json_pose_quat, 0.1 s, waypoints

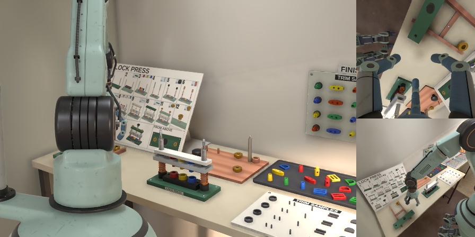R 401 198 124, -1 0 -100, 96 -29 -1, 73, tips 0 -44 147, 39 23 146, -38 22 146. Base. Camera -826 -505 610, 89 33 -30, 34 -94 -3
{"arm": {"position": [0.401, 0.198, 0.124], "rotation": [0.002, -0.804, -0.594, 0.006], "gripper": 0.073, "thumb": [0.000, -0.044, 0.147], "index": [0.039, 0.023, 0.146], "middle": [-0.038, 0.022, 0.146]}, "base": [0.000, 0.000, 0.000]}

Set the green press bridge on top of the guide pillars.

{"arm": {"position": [0.411, 0.268, 0.092], "rotation": [0.006, -0.804, -0.595, 0.004], "thumb": [0.000, -0.045, 0.146], "index": [0.039, 0.023, 0.147]}}
